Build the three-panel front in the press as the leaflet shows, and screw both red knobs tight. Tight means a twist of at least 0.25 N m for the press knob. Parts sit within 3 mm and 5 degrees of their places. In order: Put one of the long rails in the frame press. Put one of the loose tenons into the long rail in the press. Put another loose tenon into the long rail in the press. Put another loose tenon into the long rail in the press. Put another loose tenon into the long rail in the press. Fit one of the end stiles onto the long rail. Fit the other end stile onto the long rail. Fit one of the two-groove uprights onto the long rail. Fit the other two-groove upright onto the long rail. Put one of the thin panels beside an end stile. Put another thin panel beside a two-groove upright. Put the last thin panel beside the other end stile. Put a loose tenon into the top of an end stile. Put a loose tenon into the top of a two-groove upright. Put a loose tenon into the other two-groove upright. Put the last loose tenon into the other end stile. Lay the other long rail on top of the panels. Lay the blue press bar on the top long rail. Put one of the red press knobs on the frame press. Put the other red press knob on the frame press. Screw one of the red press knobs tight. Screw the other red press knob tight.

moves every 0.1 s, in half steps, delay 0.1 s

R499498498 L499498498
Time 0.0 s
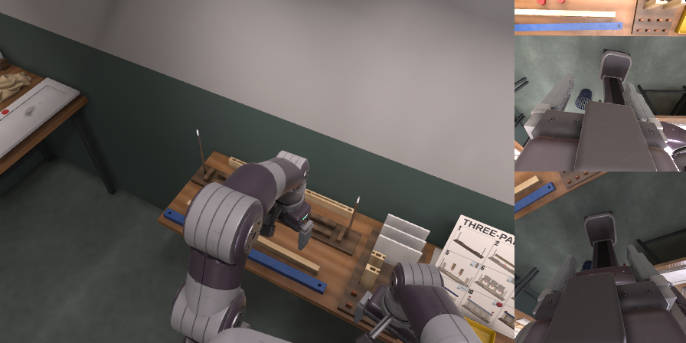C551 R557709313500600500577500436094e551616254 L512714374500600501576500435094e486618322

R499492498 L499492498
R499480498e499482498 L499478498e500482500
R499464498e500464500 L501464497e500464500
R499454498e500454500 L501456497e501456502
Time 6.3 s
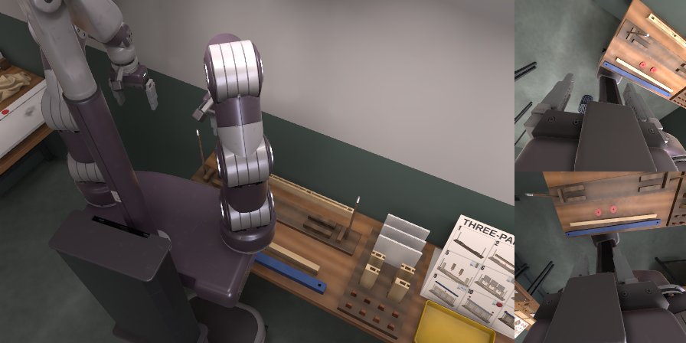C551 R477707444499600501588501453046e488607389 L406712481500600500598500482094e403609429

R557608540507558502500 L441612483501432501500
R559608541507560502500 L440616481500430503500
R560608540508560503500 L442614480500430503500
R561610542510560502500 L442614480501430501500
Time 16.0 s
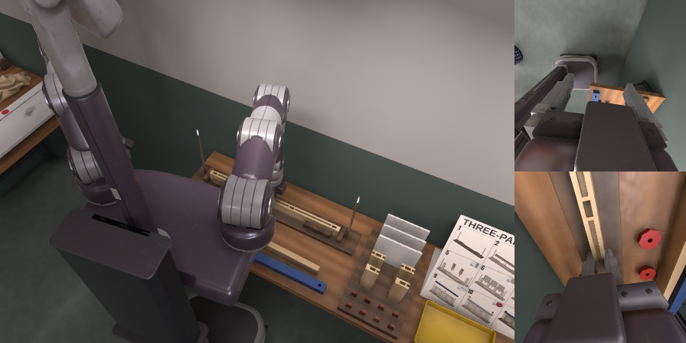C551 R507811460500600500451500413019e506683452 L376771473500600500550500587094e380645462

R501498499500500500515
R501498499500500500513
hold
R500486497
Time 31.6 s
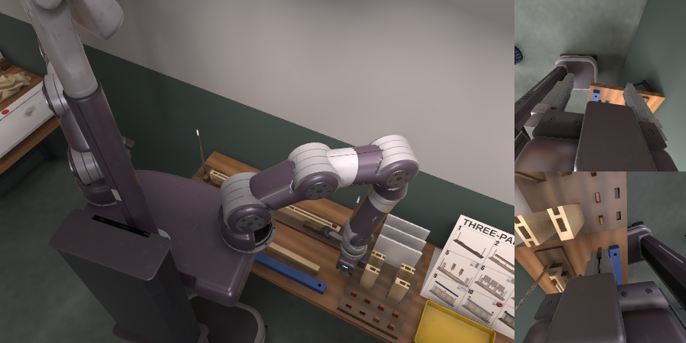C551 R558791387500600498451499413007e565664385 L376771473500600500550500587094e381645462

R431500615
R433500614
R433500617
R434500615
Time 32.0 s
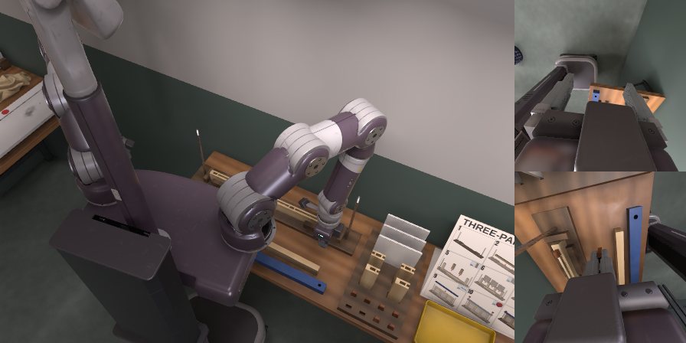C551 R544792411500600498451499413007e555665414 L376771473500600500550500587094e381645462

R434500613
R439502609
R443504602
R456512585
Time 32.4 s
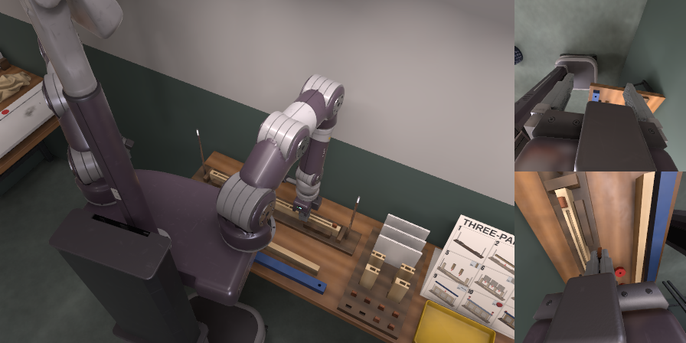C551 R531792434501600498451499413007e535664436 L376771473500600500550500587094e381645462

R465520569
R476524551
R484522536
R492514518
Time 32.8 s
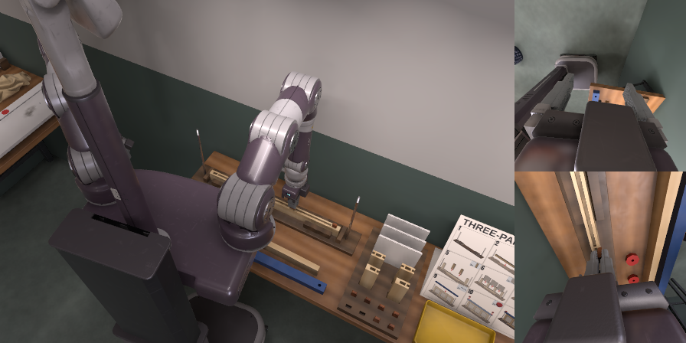C551 R525797448500600499451499413007e524668444 L376771473500600500550500587094e381645461

hold
hold
hold
hold
hold
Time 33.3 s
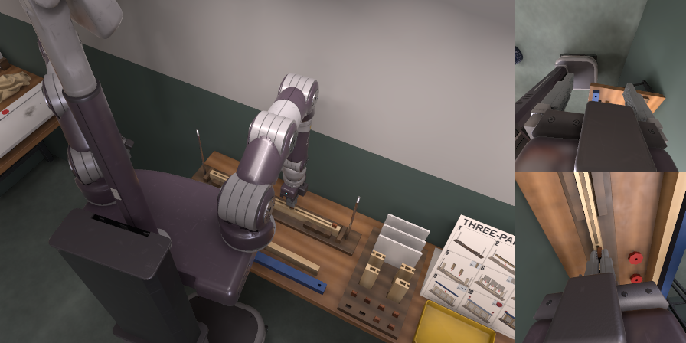C551 R524798449500600499451499413007e522670445 L376771473500600500550500587094e381645461

hold
R503498497
hold
hold
R500500497
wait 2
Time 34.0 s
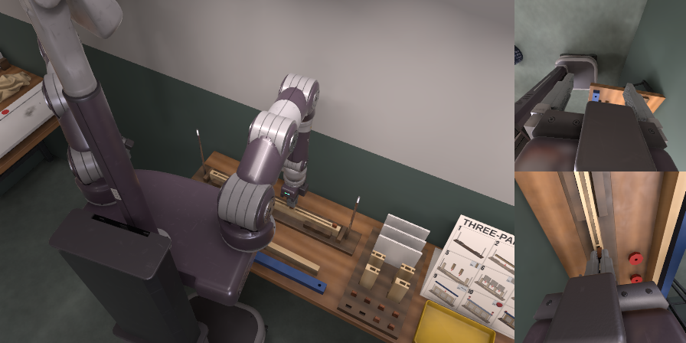C551 R524798449500600499451499413007e522670445 L376771473500600500550500587094e381645461

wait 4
R500500503503500500500
R500502506
R500504503
R500508500
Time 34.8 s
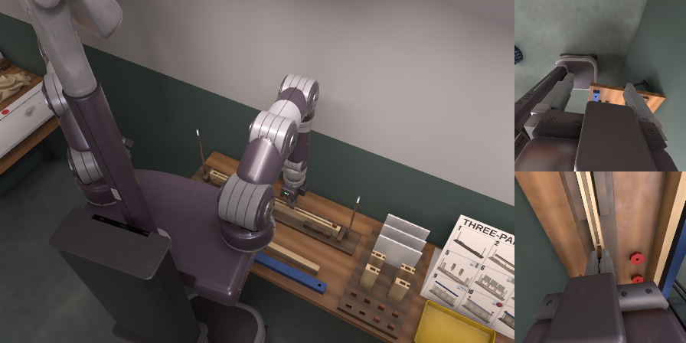C551 R524798450500600500451500413007e522671445 L376771473500600500550500587094e381645461

R501510499
R501510499
R501510499
R500510497
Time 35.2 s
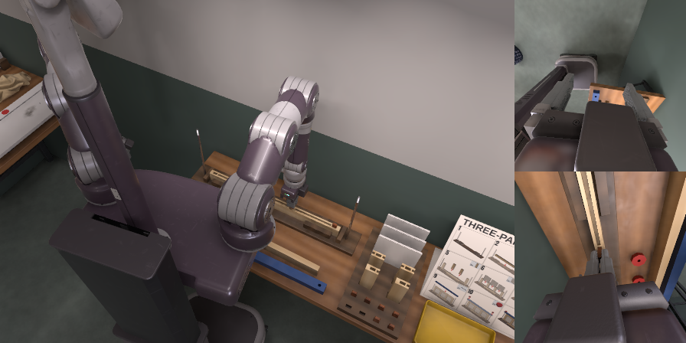C551 R524801450500600500451500413007e523673445 L376771473500600500550500587094e381645461

R500510497
R499510499
R499510499
R500510497
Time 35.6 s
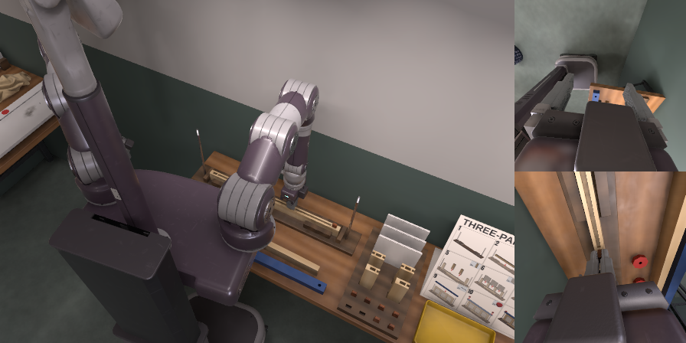C551 R524803450500600500451500413007e523675446 L376771473500600500550500587094e381645461

hold
hold
hold
hold
R499498499500500500514
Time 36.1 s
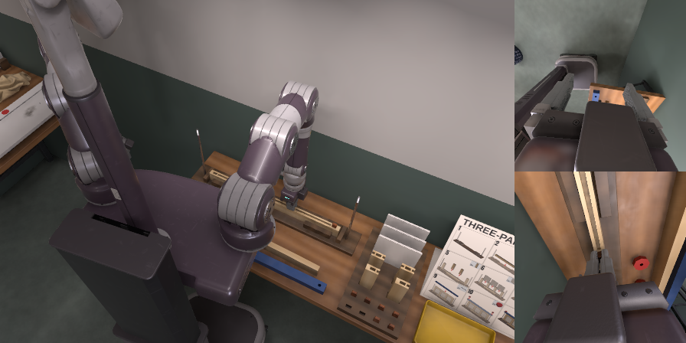C551 R524805450500600501451500413007e523677446 L376771473500600500550500587094e381645461

hold
hold
R501500499
R501496499
R500480497
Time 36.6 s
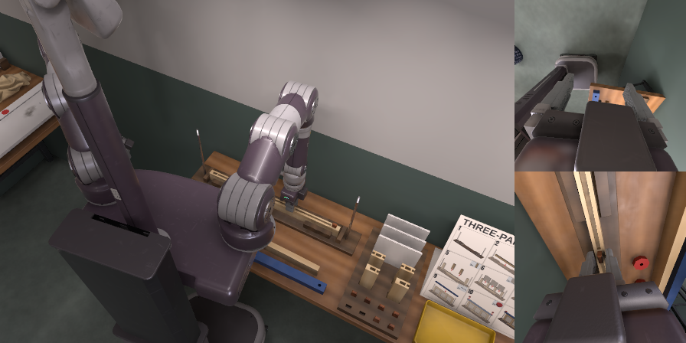C551 R524805450500600500451500413021e523677446 L376771473500600500550500587094e381645461

R502462493500500500505
R510460478
R521466460
R533476432
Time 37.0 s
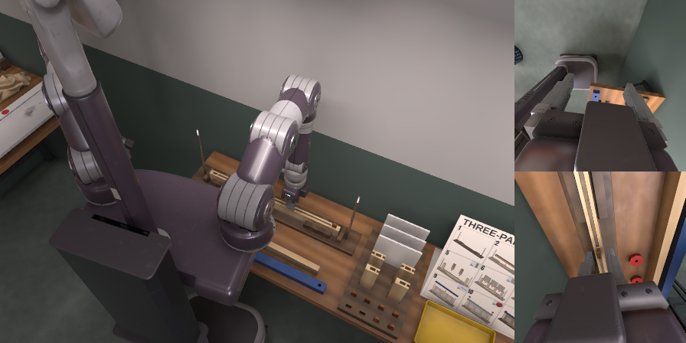C551 R525798447500600501451500413026e523671444 L376771473500600500550500587094e381645462

R546482410
R553482394
R556482388
R556484385
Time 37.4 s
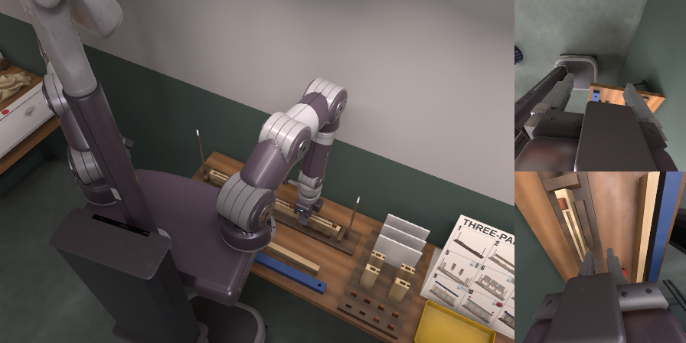C551 R535793429499600501451501413026e537666434 L376771473500600500550500587094e381645462

R552486384
R549490381
R549492381
R548496379
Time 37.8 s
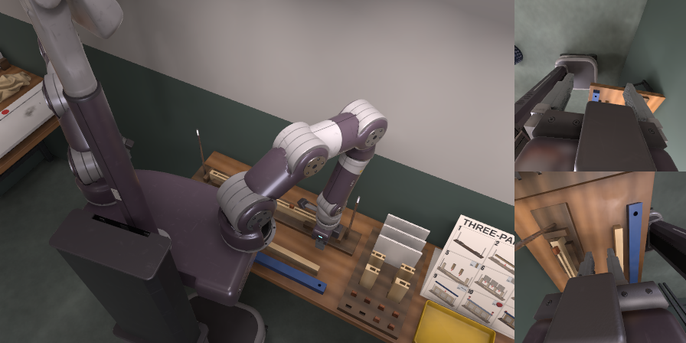C551 R546791405499600502451501413026e554664412 L376771473500600500550500587094e381645462

R546498378
R546498378
R550500382
R561508391
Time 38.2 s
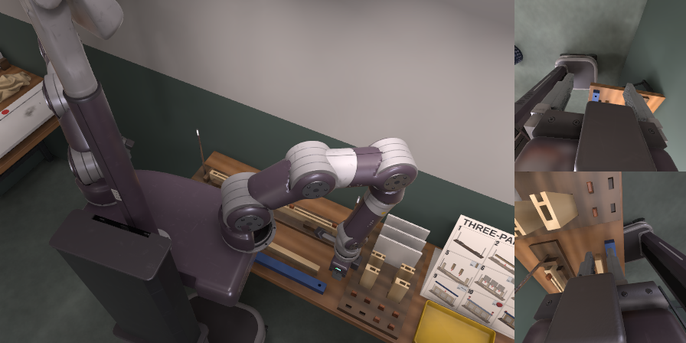C551 R556790380499600502451502413026e564663383 L376771473500600500550500587094e381645462

R570514405
R563514433
R549512462
R542512478
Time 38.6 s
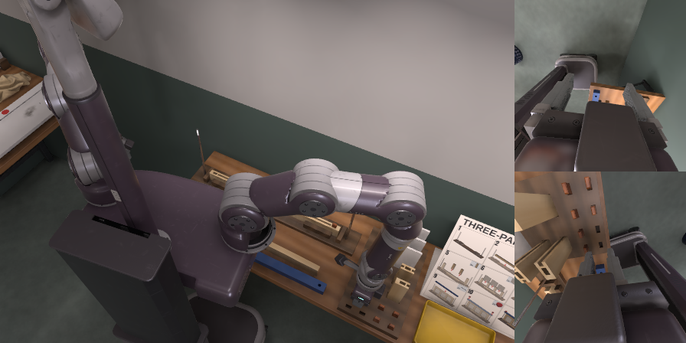C551 R568793363499600502451501413026e565665363 L376771473500600500550500587094e381645462

R541512480
R539512478499500499500
R531516480
R525520486
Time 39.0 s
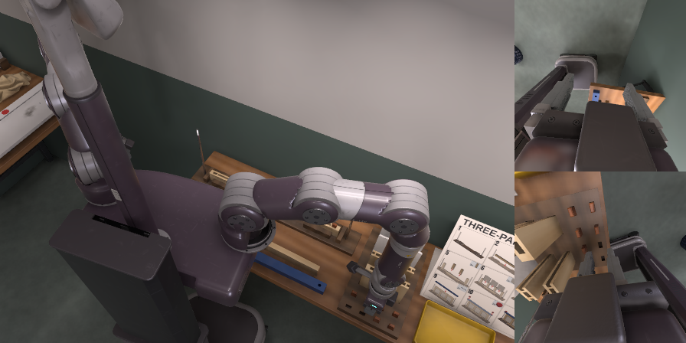C551 R576797359500600500451500413026e567669361 L376771473500600500550500587094e381645462

R522522488
R520524490
R516528491
R512530492
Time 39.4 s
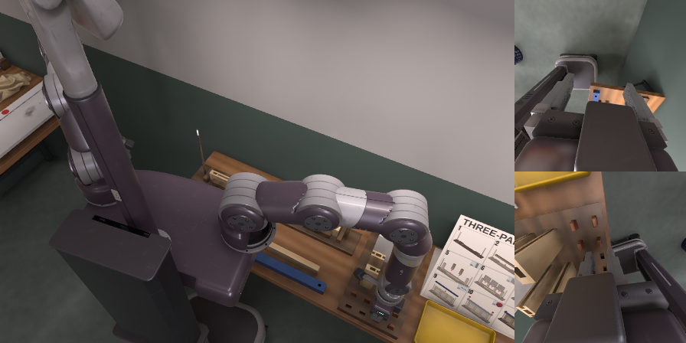C551 R581802357499600500451500413026e568674359 L376771473500600500550500587094e381645462

R506522495
hold
hold
R497498500
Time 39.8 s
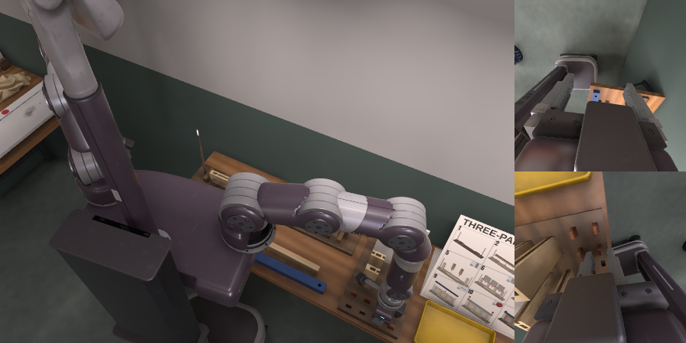C551 R582806356500600500451500413026e568680358 L376771473500600500550500587094e381645462

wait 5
R499498501
hold
R497498500
hold
hold
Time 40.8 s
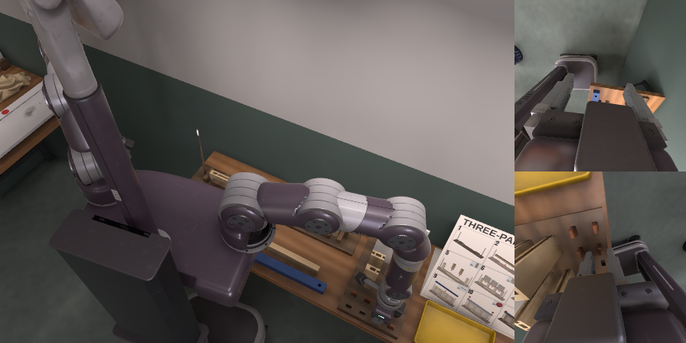C551 R582806356500600500451500413026e568679358 L376771473500600500550500587094e381645462

R500512500
R500524500
R500528500
R500524500
